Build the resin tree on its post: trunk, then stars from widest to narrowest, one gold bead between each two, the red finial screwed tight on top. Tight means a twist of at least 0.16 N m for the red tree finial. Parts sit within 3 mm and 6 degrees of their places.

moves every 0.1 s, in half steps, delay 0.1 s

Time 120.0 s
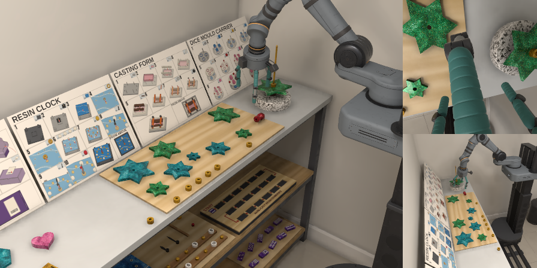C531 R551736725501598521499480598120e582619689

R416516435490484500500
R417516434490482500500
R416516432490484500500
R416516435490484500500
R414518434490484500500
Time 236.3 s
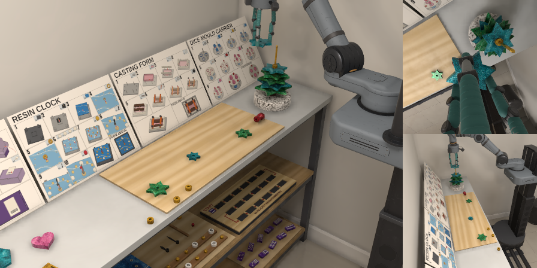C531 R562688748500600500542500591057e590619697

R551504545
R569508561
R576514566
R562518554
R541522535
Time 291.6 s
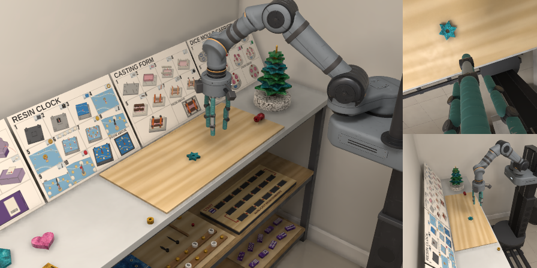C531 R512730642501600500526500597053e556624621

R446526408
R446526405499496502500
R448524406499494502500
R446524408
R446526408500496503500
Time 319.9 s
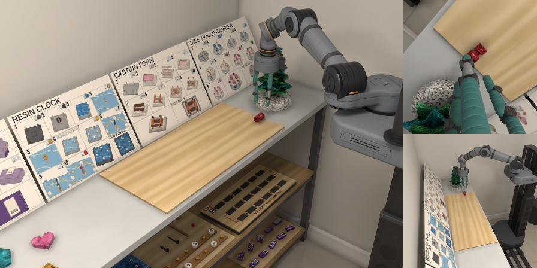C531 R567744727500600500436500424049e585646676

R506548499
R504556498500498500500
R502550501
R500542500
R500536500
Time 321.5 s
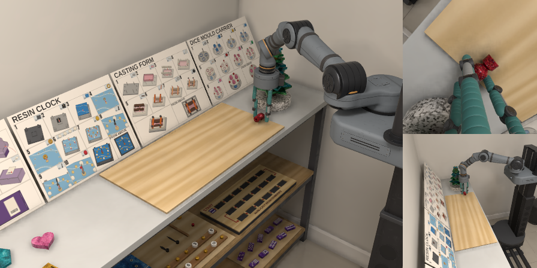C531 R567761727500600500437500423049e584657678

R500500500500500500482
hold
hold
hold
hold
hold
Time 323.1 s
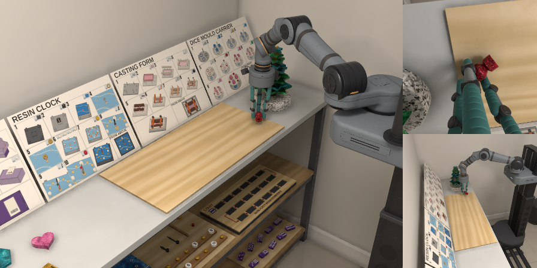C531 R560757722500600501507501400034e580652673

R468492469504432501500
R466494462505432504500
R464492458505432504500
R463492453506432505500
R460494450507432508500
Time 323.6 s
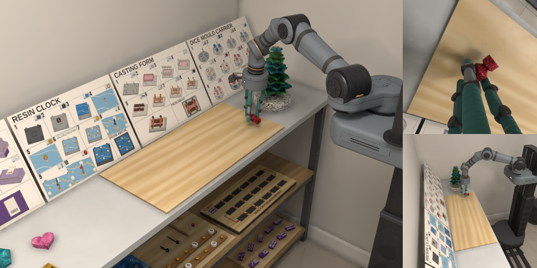C531 R551755712496600505566506425034e577646664

R459494447507432510500
R459494445508434513500e509490457
R459494442505438516500e513496462
R460496443504444518500e514500468
R461496449503448520500
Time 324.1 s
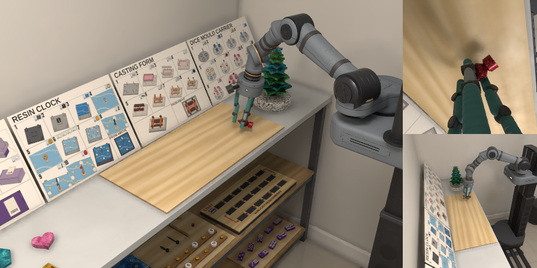C531 R539753697480598505595520477034e579644654

R464498448499452522500
R464492451498456526500
R467496451497458528500
R466496452493460530500
R464498451491462533500
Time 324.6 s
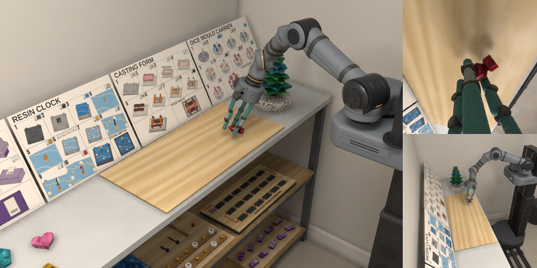C531 R529752683459591492589542518034e584648651

R466498452486464539500
R466496452479464544500
R468496459475470551500e519588544
R472498464469474555500
R480498473468480553500
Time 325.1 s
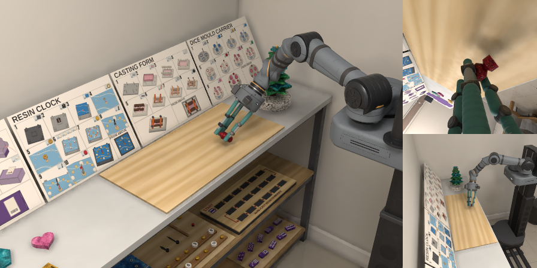C531 R520751671434565462557576532034e589667660

R487498480467486551500
R493496490468492546500
R498496496471496539500
R501498498479500529500
R503500500486500519500
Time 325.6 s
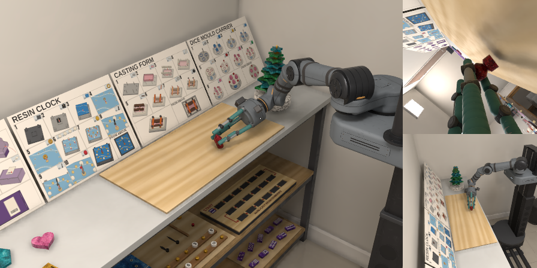C531 R518751667421522443518598513034e589692671

R503500500493500510500
hold
hold
hold
R500504500
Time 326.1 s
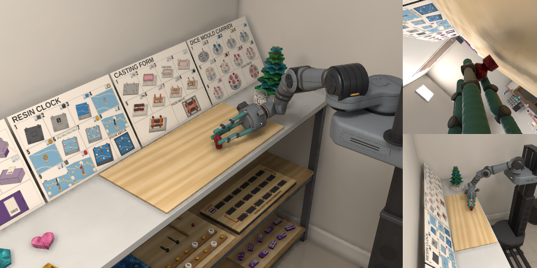C531 R518751667419514443511599508034e589696672

R500508500
R500510500
R500510500
R500510500
R500500500
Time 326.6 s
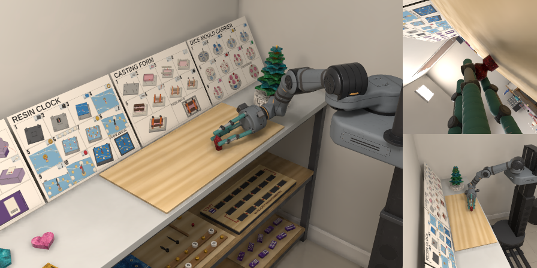C531 R518752667419513443511599508034e589698673

hold
hold
hold
hold
hold
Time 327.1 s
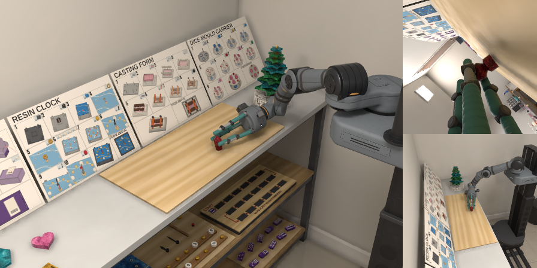C531 R518752667419514443511599508034e589697672

R500500500500500500518
hold
hold
hold
hold
hold
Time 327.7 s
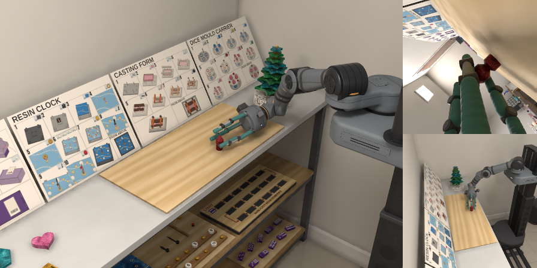C531 R518752667419514443511599508052e589697672

R500500500501500498500
R498500499506500492500
R497500498512500484500
R495502496520498473500
R498504496527496463500
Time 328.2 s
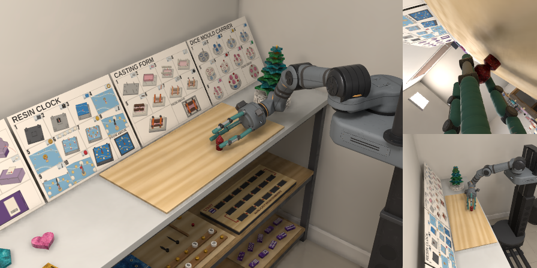C531 R517752667422528444523596517052e588688669

R498506496532492457500
R498508496536490452500
R497510498539486451500e461422449
R498510499542484454500
R500512500542480457500
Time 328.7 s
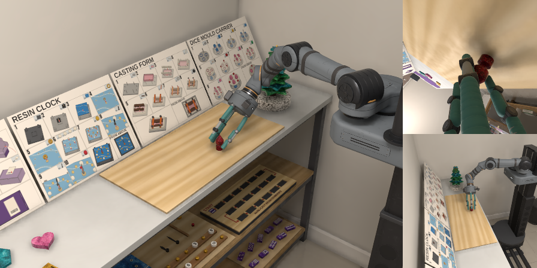C531 R517755666450574455555567549052e580666657

R503512500541478458500
R503510502543476459500
R503508502545474463500
R503506502544472468500
R503504502540472473500e461492441
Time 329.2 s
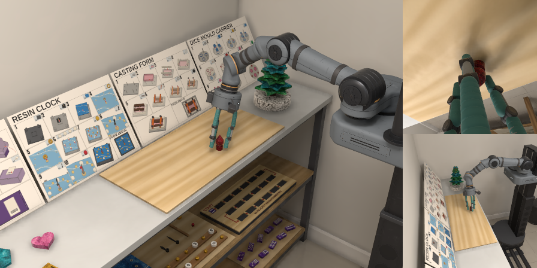C531 R518757667488598484557521580052e565656643

R503502502531478478500
R502502501521486486500
R502500501510494493500
hold
hold
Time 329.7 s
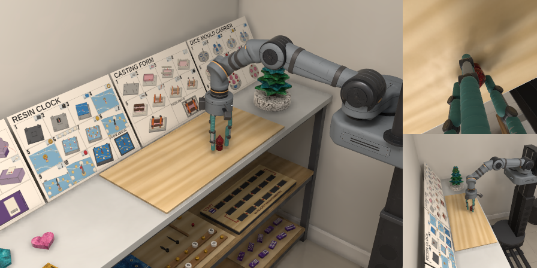C531 R518757667500600500549500587052e561656636

hold
R500502500
hold
R502502501
hold
R503502500
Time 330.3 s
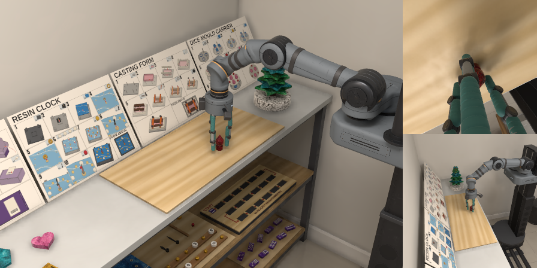C531 R518757667500600500549500587052e561656636

hold
hold
R500496500
R500478500
R500454500
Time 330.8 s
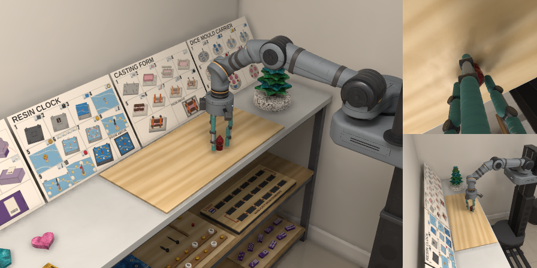C531 R518757667500600500549500587052e561655636

R500432500
R500422500
R500434500e506466495
R500456500
R500478500
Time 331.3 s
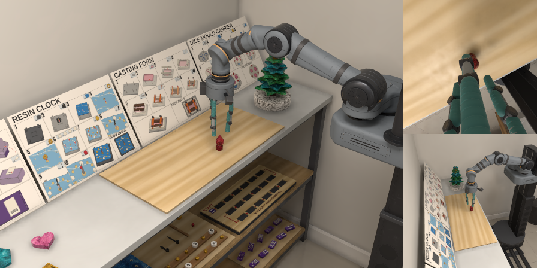C531 R518740667499600500549501587052e564644634

R498494499501498498500
hold
hold
R506518505500500500490
R513536510
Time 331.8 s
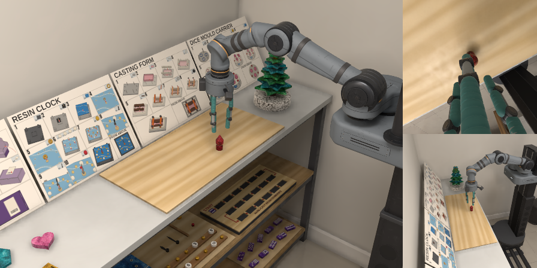C531 R518738667500600500548500588052e564644634

R510546507
R503546502
R500542500
R498538499
R498534499
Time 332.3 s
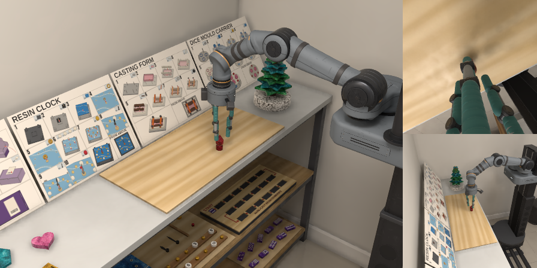C531 R520750668500600500548500588042e562651636

R500532500
R499526502
R500520500
hold
hold
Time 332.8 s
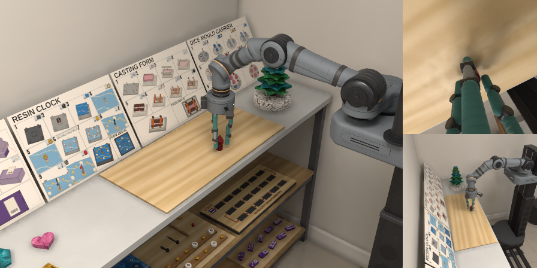C531 R520757668500600500548500588042e562655637

hold
hold
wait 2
R500498500
hold
R500500500
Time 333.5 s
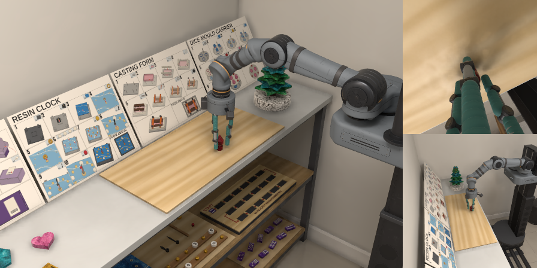C531 R520757668500600500548500588042e562655637

hold
R500500500500500500478
hold
R500500500
hold
hold
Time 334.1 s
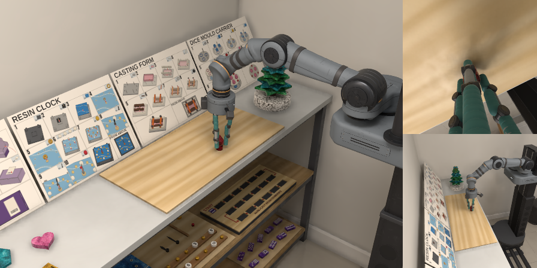C531 R520757668500600500548500588029e562655637

hold
hold
hold
R500496500
R504476505
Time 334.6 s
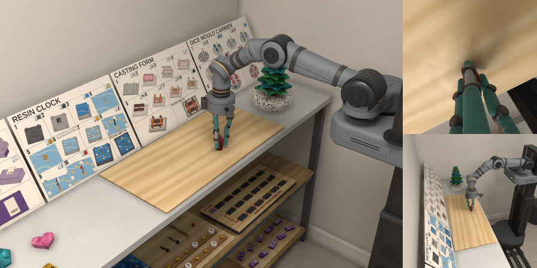C531 R520757668500600500548500588028e562655637

R509452514500498500500e513472502
R524438538500486500500e518464519
R541434563498474499500e525454536
R549436579498468499500e528454546
R549438581498466499500e527460547
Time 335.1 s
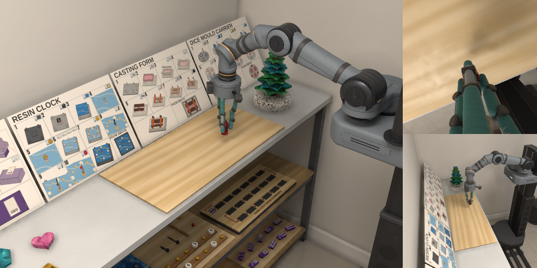C531 R528741680499600500533500594028e568644642

R549440579498466499500
R549440581501468498500
R551442583501468498500
R551442583500466500500
R552444584500466500500
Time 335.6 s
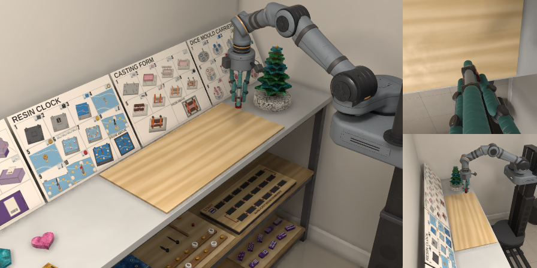C531 R541725702500600500502500600028e575634655

R550446580500468500500
R550444580500468500500
R551444583501468498500e521486556
R552446584501466498500e521488563
R551446583500466500500e523488567
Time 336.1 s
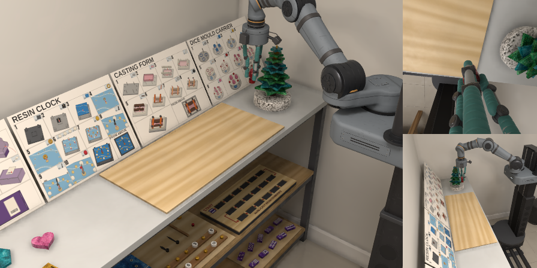C531 R556710724500600500471500596028e581628671

R551446583500468500500
R551446583500468500500
R552446584500466500500
R551448583500468500500
R551448583500468500500
